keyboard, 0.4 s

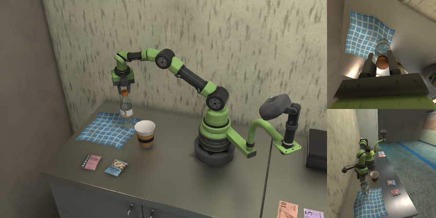R -208 784 1329, -5 98 20, 97 0 24, 29. Camera 1867, -2 56 83, 100 3 0

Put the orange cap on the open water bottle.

> d48 s3 q29 x10
